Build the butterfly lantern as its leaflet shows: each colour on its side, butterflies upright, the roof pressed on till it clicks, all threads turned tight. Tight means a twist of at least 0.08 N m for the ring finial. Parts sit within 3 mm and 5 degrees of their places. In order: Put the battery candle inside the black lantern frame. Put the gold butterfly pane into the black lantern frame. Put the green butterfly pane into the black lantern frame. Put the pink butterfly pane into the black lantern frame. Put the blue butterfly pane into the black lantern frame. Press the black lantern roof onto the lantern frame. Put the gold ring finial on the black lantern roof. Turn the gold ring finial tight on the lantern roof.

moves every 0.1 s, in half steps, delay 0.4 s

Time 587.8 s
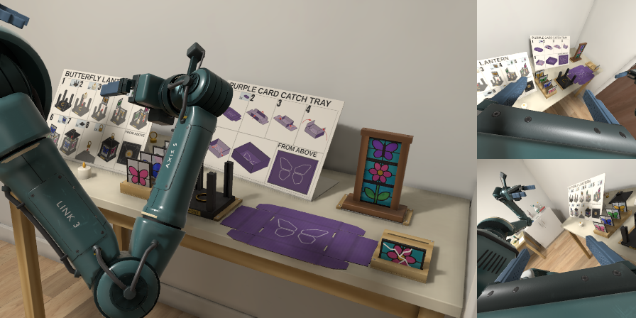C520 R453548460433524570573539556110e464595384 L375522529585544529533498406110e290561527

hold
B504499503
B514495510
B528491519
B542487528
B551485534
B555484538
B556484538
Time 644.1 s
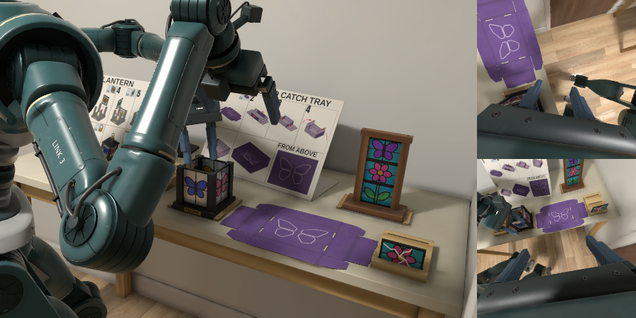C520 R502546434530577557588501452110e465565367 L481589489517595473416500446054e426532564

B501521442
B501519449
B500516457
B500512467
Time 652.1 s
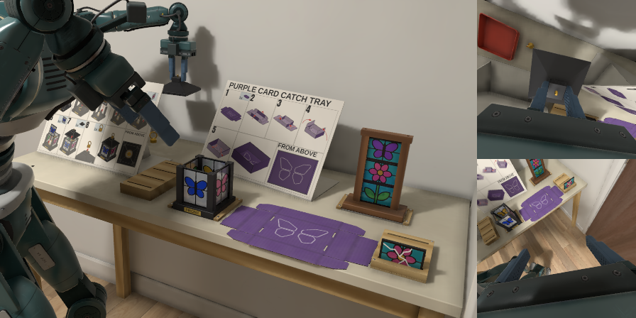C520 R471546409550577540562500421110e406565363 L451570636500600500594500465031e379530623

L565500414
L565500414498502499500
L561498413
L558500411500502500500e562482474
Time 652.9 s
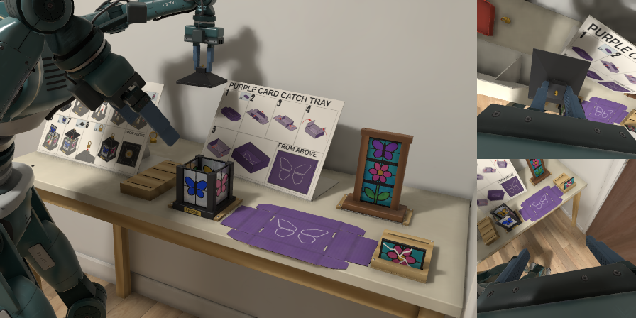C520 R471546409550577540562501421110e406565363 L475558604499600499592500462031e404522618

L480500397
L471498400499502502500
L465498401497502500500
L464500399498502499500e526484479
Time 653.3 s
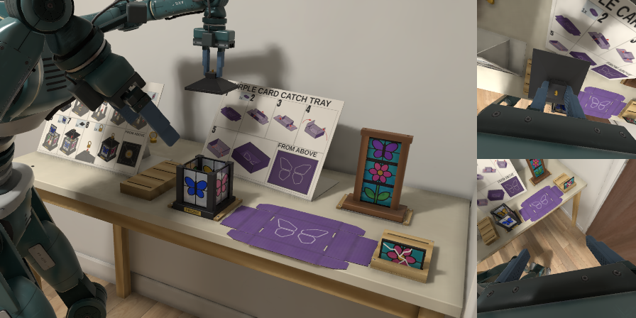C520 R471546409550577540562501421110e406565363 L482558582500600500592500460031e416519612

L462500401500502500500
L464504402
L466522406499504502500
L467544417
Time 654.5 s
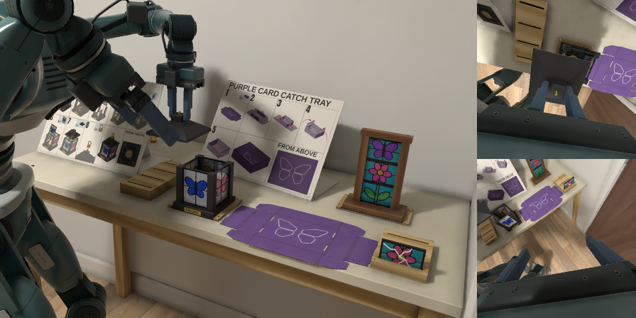C520 R471546409550577540562501421110e406565363 L464579530499600500590501456031e434523598

L500500500
hold
hold
hold
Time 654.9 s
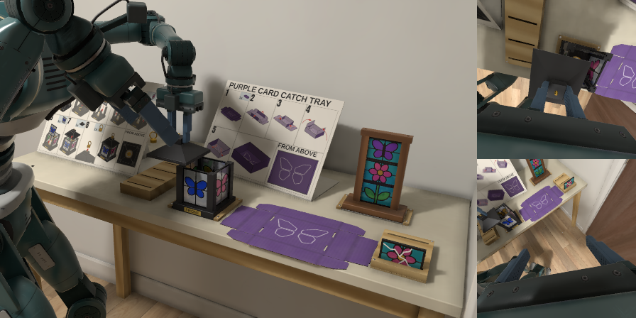C520 R471546409550577540562501421110e406565363 L464591530500600499589500455031e435528598

hold
L520502500
L543504500
L557506501502500501500
L560506500
L556508500501500498500
L543512500
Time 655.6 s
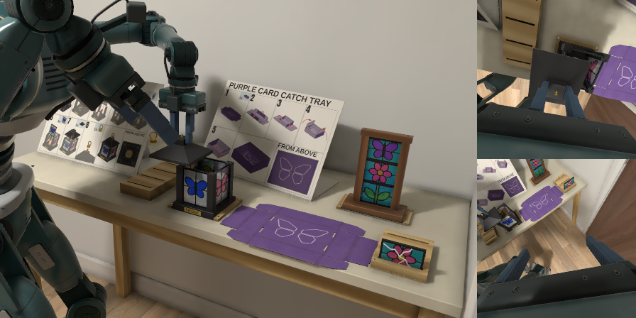C520 R471546409550577540562500421110e406565363 L467591530500600499589500455031e435528598

L523516500
L507518500
L500518500
L500514500
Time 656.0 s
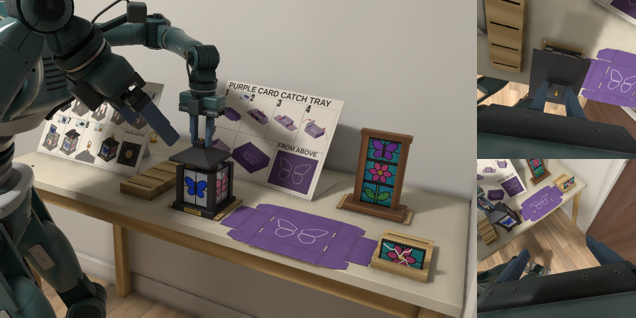C520 R471546409550577540562501421110e406565363 L479593529499600500589501455031e440529593

hold
L500502500
hold
hold
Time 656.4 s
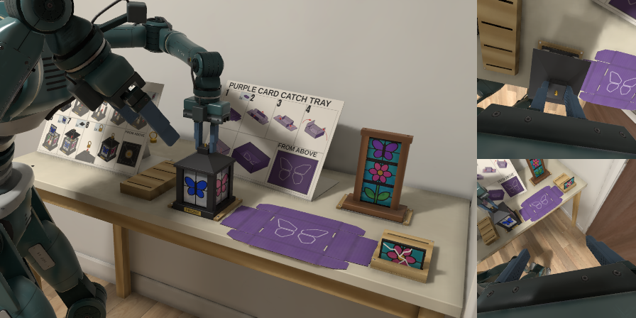C520 R471546409550577540562501421110e406565363 L481597530500600500589500455031e441531592

L500504500
L500508500
L500510500
L500514500
L500518500
L500522500
L500526500
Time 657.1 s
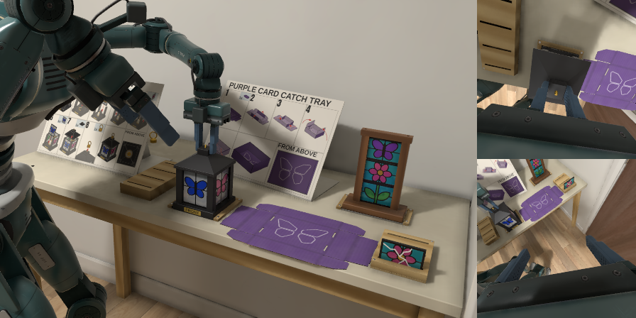C520 R471546409550577540562501421110e406565363 L481597530500600500589500455031e441532592

L498528499
L500500500
hold
hold
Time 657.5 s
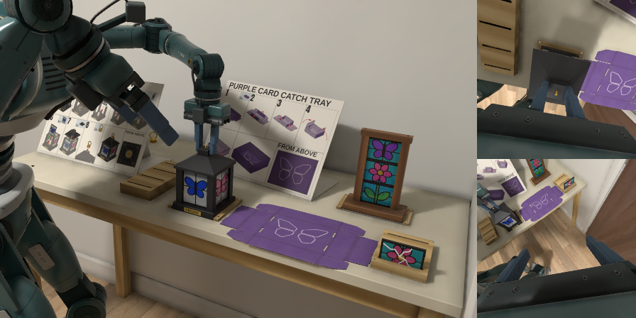C520 R470546409550577540562500421110e406565363 L481597530500600500589500455031e441532592

hold
hold
hold
L498502499502500501517
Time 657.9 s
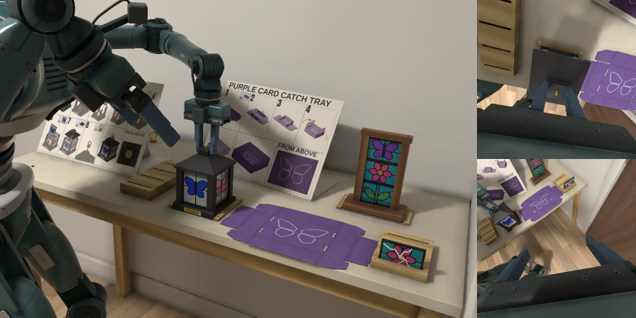C520 R471546409550577540562501421110e406565363 L481597530500600500589500455031e441532592

hold
hold
hold
hold
hold
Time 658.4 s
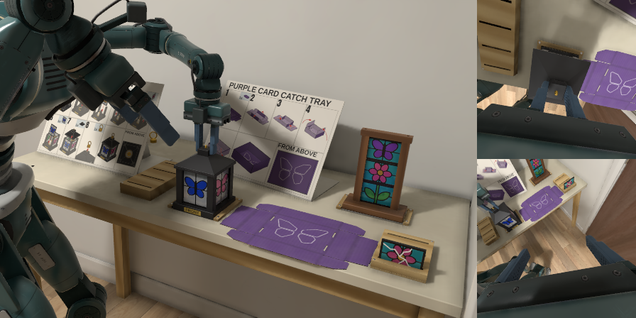C520 R471546409550577540562501421110e406565363 L481598530500600500589500455035e441532592

L500488500
L500464500
L497452518498504499482
L492460554500510500500
L487476586500516500500
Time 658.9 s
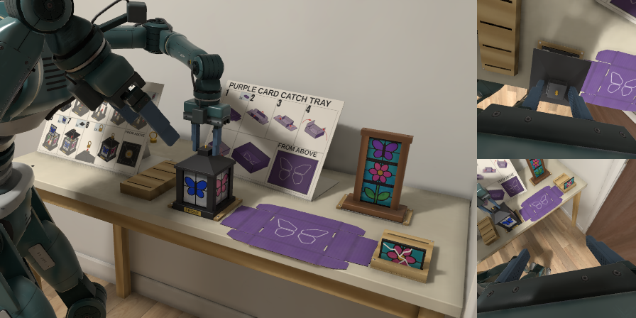C520 R471546409550577540562501421110e406565363 L481598530500600501589501455048e441532591

L485490599500518500500
L484498603499518502500
L483500605500518503500
L483502605502520501500
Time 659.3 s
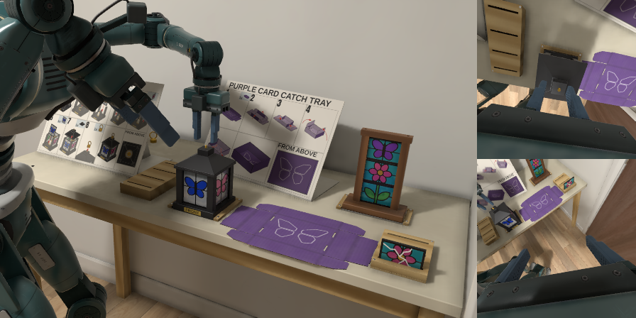C520 R471546409550577540562501421110e406565363 L480590535500600501588500452034e437529596

L483500605500520500500e434498540
L484500606500518500500e436494534
L486500605500518500500
L481502604500518500500
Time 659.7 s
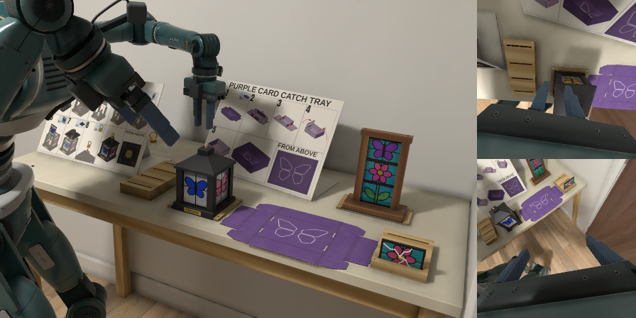C520 R471546409550577540562501421110e406565363 L477588557500600500580500441030e423529609

L475504602500520500500
L468510601500520500500
L462514597502520501500
L454520593502520501500
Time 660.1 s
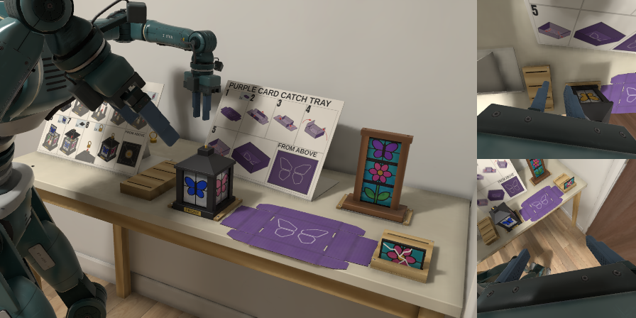C520 R471546409550577540562501421110e406565363 L474588580500600500571500430030e409529617

L448526588500520500500
L441530584500518500500
L438532578500518500500
L436534577500520500500
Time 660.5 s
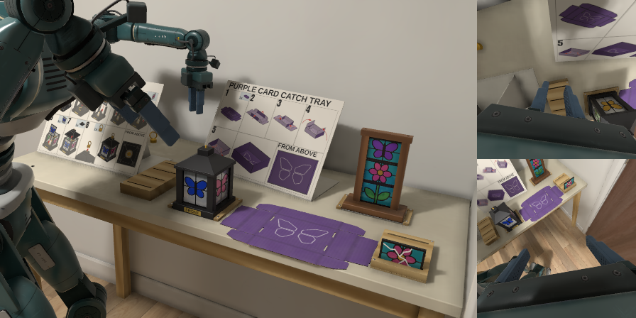C520 R471546409550577540562501421110e406565363 L468590602500600500560500420030e395531621

L433534578500520500500
L435534576500518500500
L435534576502518501500
L436534577502520501500
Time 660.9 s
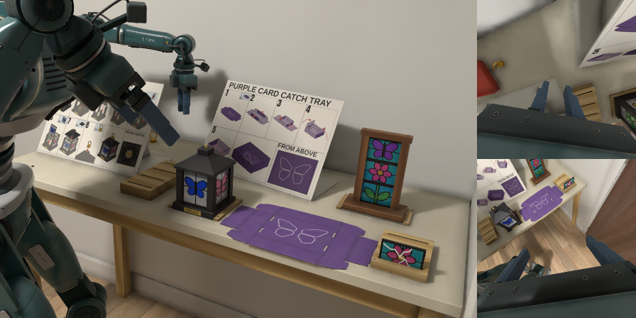C520 R471546409550577540562501421110e406565363 L455596621500600500548500412030e381533623

L435534576500520500500
L436534574500518500500
L440534572501518498500
L452536556501514498500
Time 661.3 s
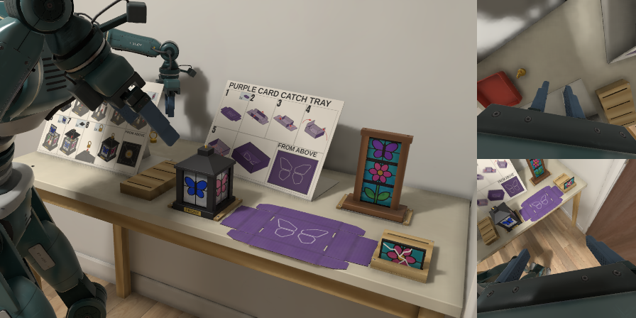C520 R471546409550577540562501421110e406565363 L441604638500600500534500406030e370533623

L474538531
L493532510500502500500
L500516500
hold
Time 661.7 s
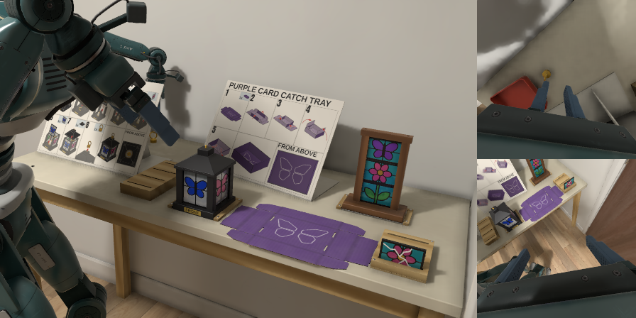C520 R471546409550577540562501421110e406565363 L428612654500600500521500402030e364533622

L500500500
hold
hold
hold
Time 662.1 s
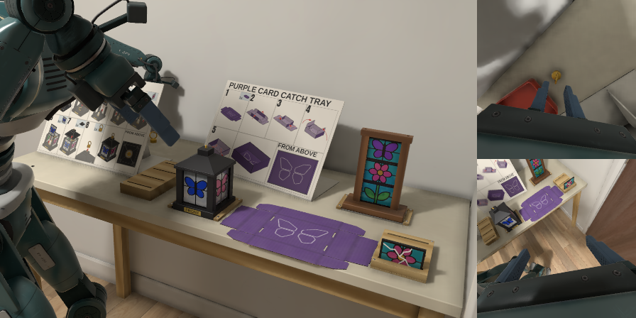C520 R471546409550577540562501421110e406565363 L424618658500600500518500402030e365533622

hold
L500516500502494501497
L500532500502488501497
L500544500500486500500
L500548500500490500500
L499544502
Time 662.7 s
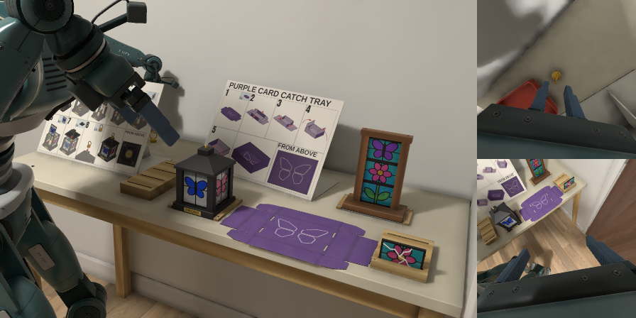C520 R471546409550577540562501421110e406565363 L424618658500600500518500402030e365533622

L500534500500498500500
L500520500
hold
hold
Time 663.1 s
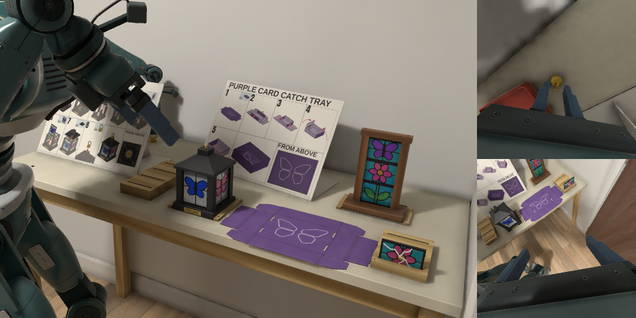C520 R471546409550577540562501421110e406565363 L424628658499600501526501403027e369535623

L500500500500500500473
hold
hold
hold
hold
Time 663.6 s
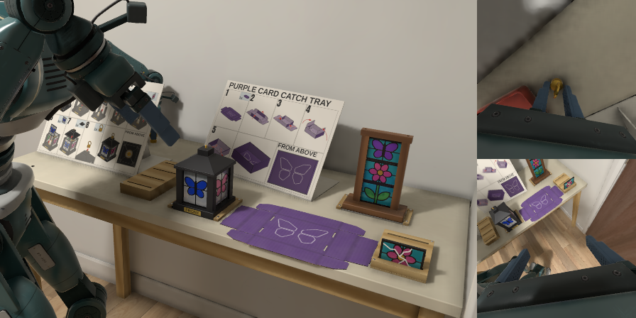C520 R471546409550577540562501421110e406565363 L424631658499600501527501404027e372536623

hold
hold
hold
L500476500
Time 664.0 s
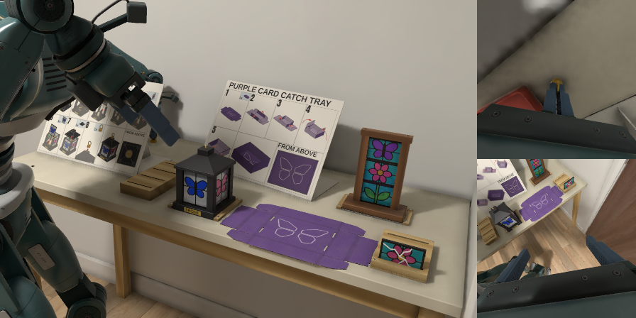C520 R471546409550577540562501421110e406565363 L424631658499600500527501404004e372536623

L502448497
L517430485500504500500
L536422472498508499500
L552422462500512500500
L560428455499514502500
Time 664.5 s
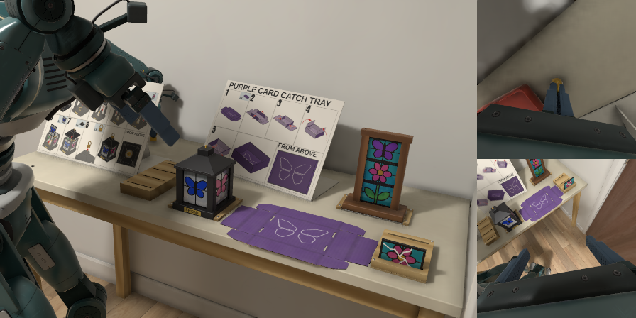C520 R471546409550577540562501421110e406565363 L424628658499600501527501404003e371536623

L564430453499514502500
L564430453500512500500
L563432450500514500500
L563434447497514500500
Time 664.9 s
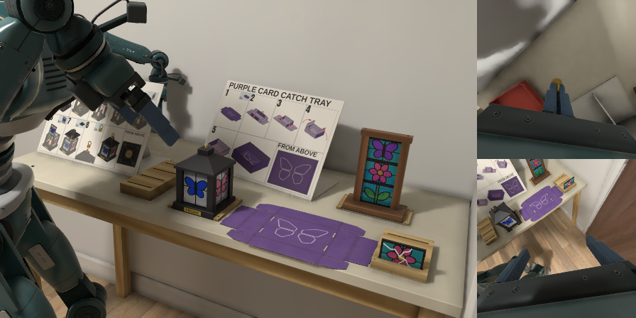C520 R471546409550577540562501421110e406565363 L433611652500600501520501402003e367533622

L559440439498514499500
L555450428500514500500
L549462416500516500500
L543472410500516500500
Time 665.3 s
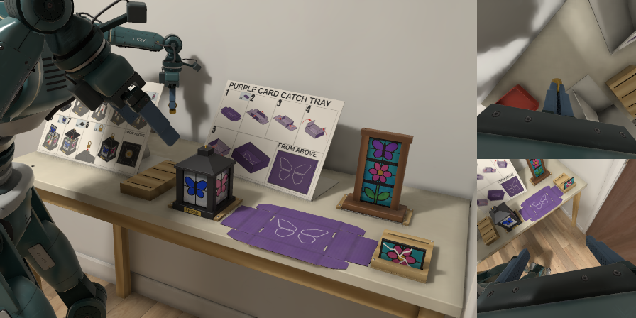C520 R471546409550577540562501421110e406565363 L446596641500600501510501400003e373533623

L535484404500514500500e538494499
Re500500500 L529494402499514502500e538492496
L526500399499514502500
L525500398500514500500
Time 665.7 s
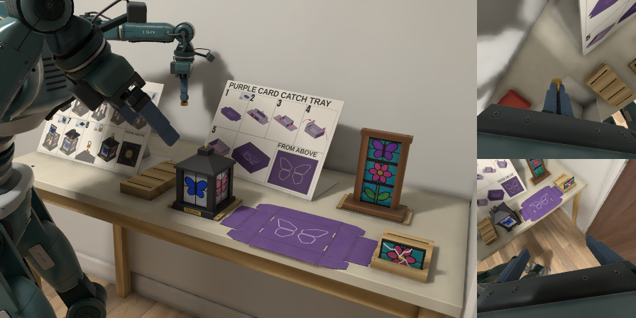C520 R471546409550577540562501421110e406565363 L458586624500600501498501400003e382533623

L523500397498514499500
L523500397498514499500
L526500397500514500500
L528500398500512500500e570498478
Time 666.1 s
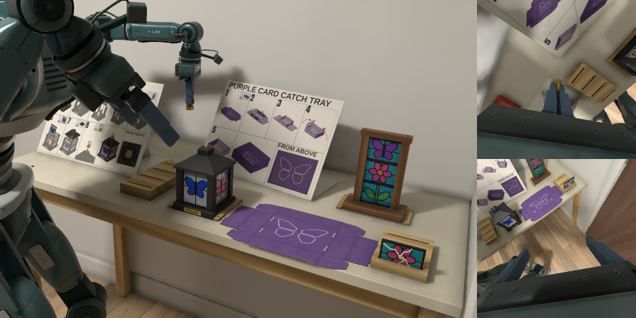C520 R471546409550577540562501421110e406565363 L464585603499600501488501401003e391532622

L525500398499512502500e571496473
L523500397498514499500e571494463
L525502398498514499500
L525500398500514500500
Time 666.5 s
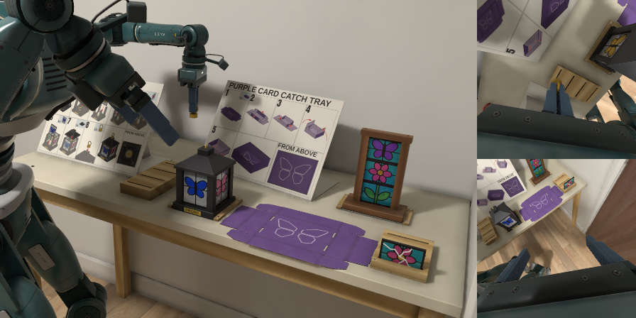C520 R471546409550577540562500421110e406565363 L469585580500600501477501403003e403532619

L525500398500514500500
L525500398500514500500
L522500401498512499500
L521502410498512499500
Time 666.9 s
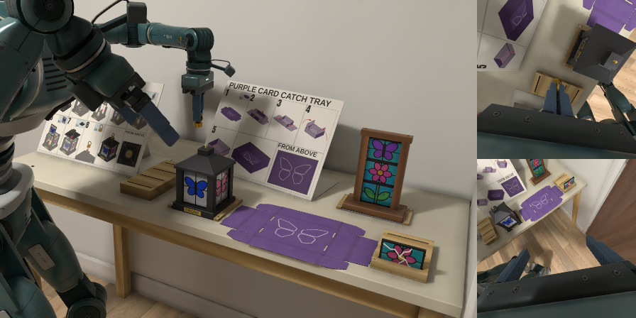C520 R471546409550577540562501421110e406565363 L474585558500600501468500405003e419532612

L514508435500508500500
L509514462500504500500
L504510485
hold
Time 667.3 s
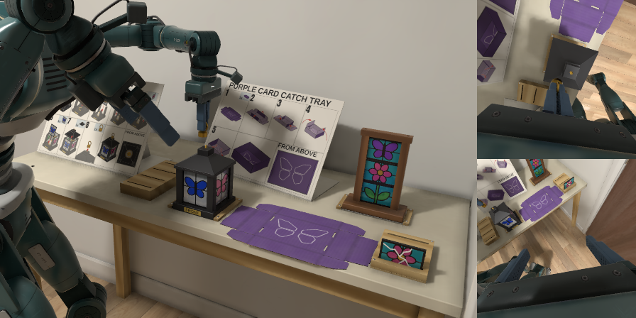C520 R471546409550577540562501421110e406565363 L479585536500600501458500409003e435532599

L500500500
L500500500500502500500
hold
hold
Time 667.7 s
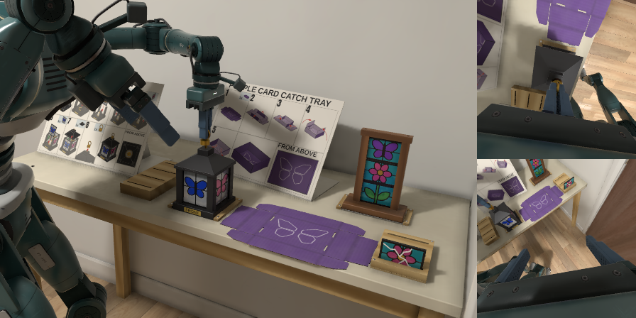C520 R471546409550577540562501421110e406565363 L480587528500600501456500410003e441533591

hold
L502500501
L504502505
L502504507498498499500
L502506504
L500508500
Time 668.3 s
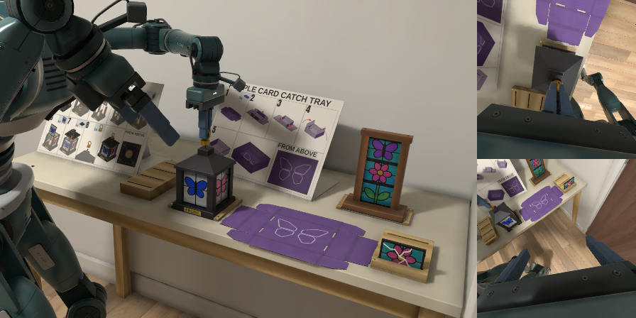C520 R471546409550577540562501421110e406565363 L480587528500600501455500411003e441533591

L500508500
L500508500
L500508500
L498510499
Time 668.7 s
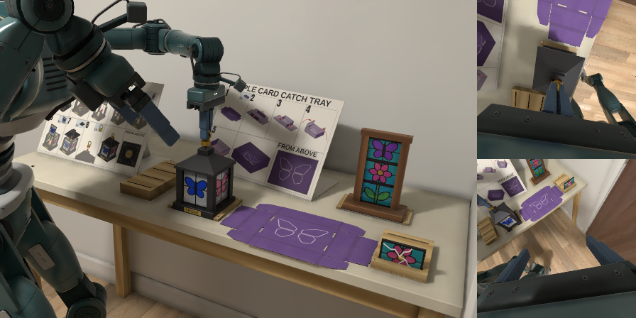C520 R471546409550577540562501421110e406565363 L481588529500600500456500410003e440534592

L500500500
hold
hold
hold
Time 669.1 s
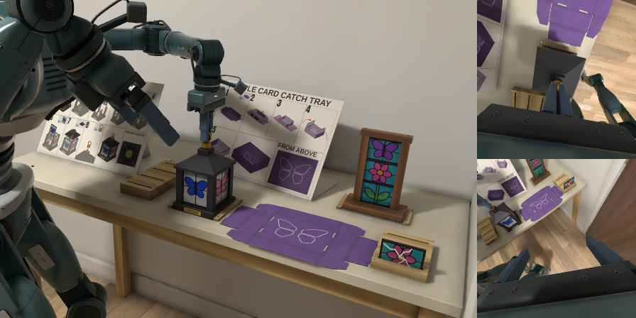C520 R471546409550577540562501421110e406565363 L481589529500600500456500410003e440534592

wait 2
L498500499500542500500
L498500499500586500500
L498500499500602500500
L498500499499602502500
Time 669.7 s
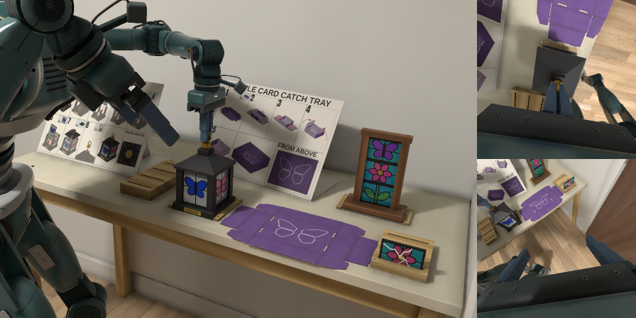C520 R471546409550577540562501421110e406565363 L481589529500600500456500410003e440534592

L497500500499602502500
L497500500500602500500
L499500502500602500500
L500500500499602502500
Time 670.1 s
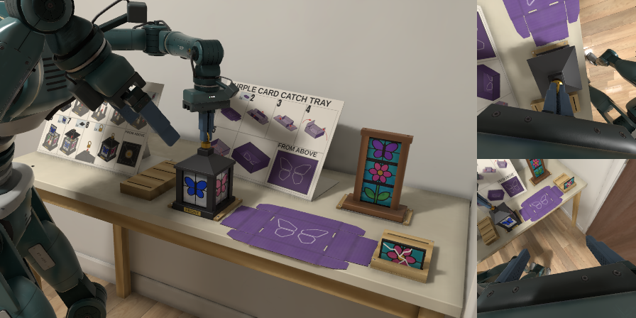C520 R471546409550577540562501421110e406565363 L481589529500600500413500451003e440534592

L499500502499602502500
L499500502499602502500e501494498
L499500502500602503500
L499500502500600503500
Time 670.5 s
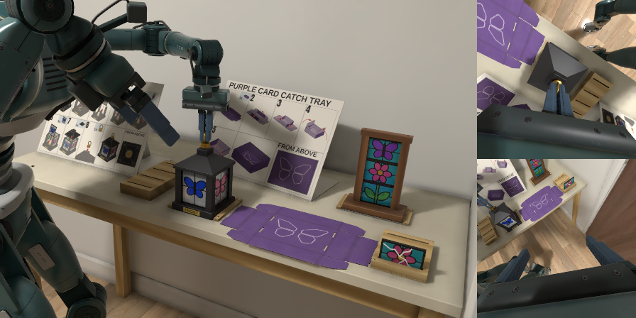C520 R471546409550577540562501421110e406565363 L481589529500600500403500526003e440535592

L499500502500600503500
L500500503500602503500
L500500503500602503500
L500500503500602503500
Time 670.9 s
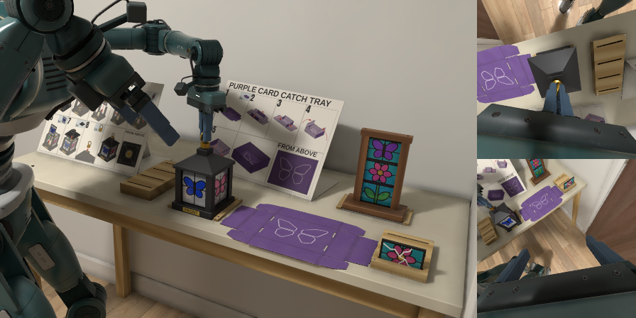C520 R471546409550577540562501421110e406565363 L481589529501600500449500586003e440534592

L499500502502602501500
L499500502502594501500
L499498502502560501500
L500496503502522501500
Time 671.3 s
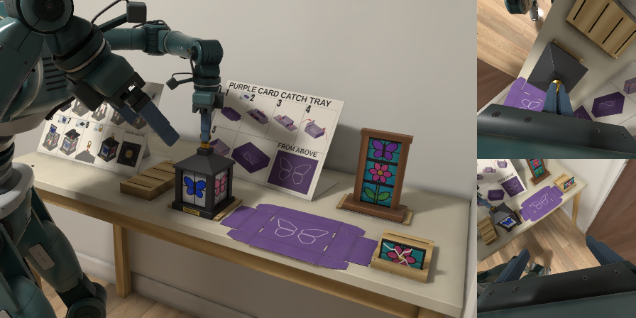C520 R471546409550577540562501421110e406565363 L481589529501600499522501598003e440534593

hold
hold
hold
hold
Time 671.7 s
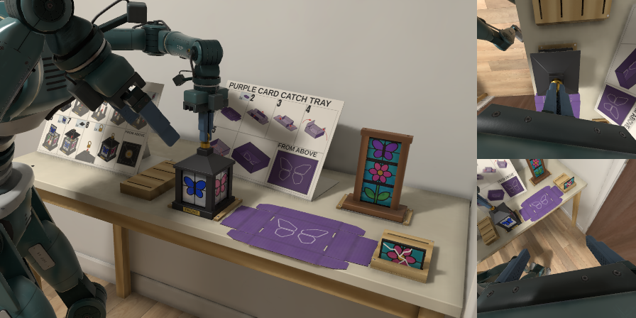C520 R471546409550577540562501421110e406565363 L481589529501600499570500571003e440534593

hold
L500498500
L500500500502500501514
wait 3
L498502499500492500519
L498500499500454500500e502494497
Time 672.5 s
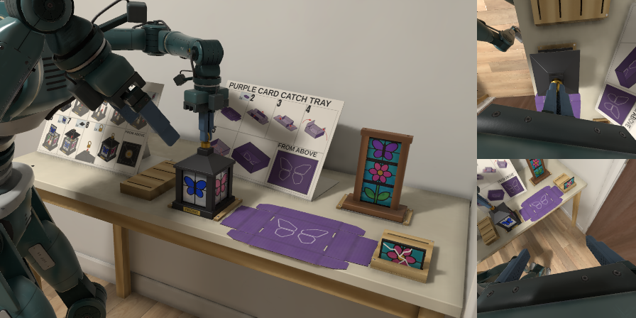C520 R471546409550577540562501421110e406565363 L481589530500600499570500571007e440534593

L500500500500414500500
L500500500500396500500
L500502500500394500500
L500500500500392500500
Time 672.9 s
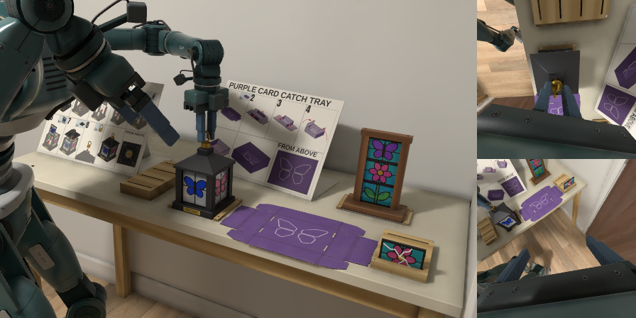C520 R471546409550577540562501421110e406565363 L481589530500600500569500573026e440534592

L500500500500392500500
L500500500501392498500
L500500500501392498500e501496498
L500500500500392500500
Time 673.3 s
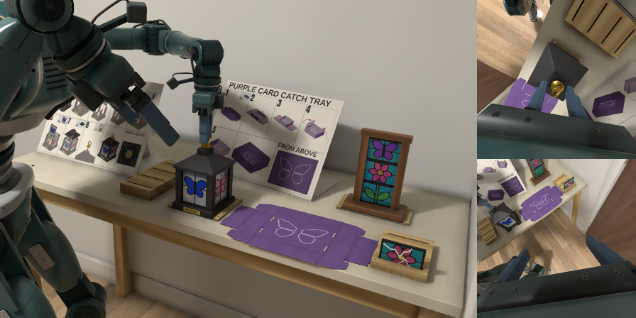C520 R471546409550577540562501421110e406565363 L481589530500600500504500600036e440534592

L500500500500392500500
L500500500500392500500
L500500500501392498500
L500500500501392498500
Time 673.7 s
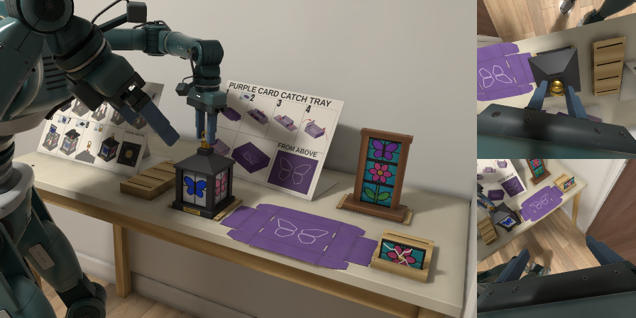C520 R471546409550577540562501421110e406565363 L481589530500600500430500572036e440534592

L500500500500392500500e501498498
L500500500500392500500
L500500500501392498500
L500500500501392498500
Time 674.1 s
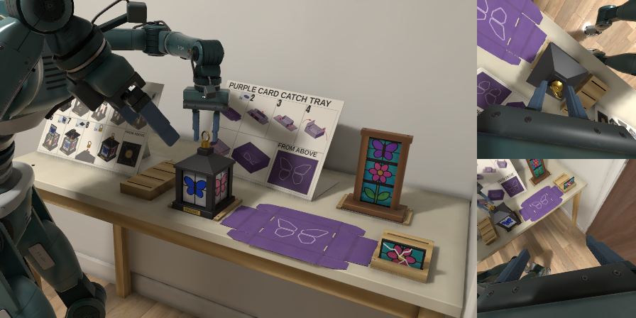C520 R471546409550577540562501421110e406565363 L481589530500600500400500498036e440535592

L500500500500392500500
L500500500500392500500e499498502
L500500500501392498500
L500500500501392498500
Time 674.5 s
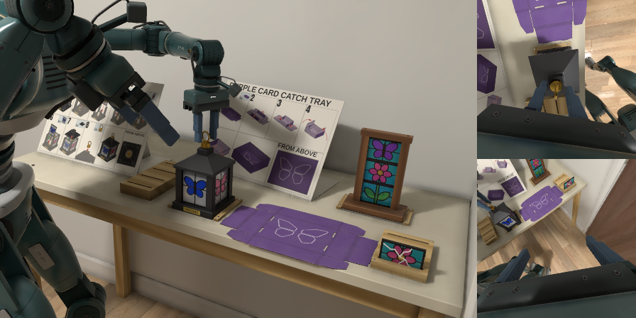C520 R471546409550577540562501421110e406565363 L481589530500600500433500426036e440535592

L500502500500392500500
L500500500500392500500
L500498500501392498500e502496501
L500500500501392498500
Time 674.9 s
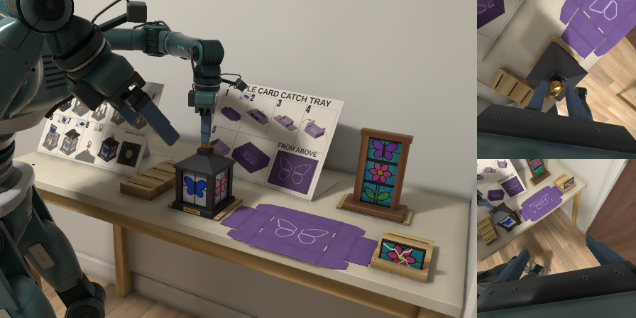C520 R471546409550577540562501421110e406565363 L481589530500600500508500400036e440535592

L500500500500392500500
L500498500500392500500
L499500502500400500500
L500500500500438500500
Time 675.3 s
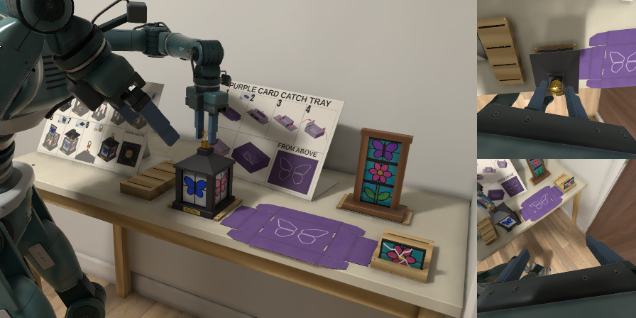C520 R471546409550577540562501421110e406565363 L481590530500600500578500437036e440535592

L500500500500478500500
hold
L500500500500500500463
hold
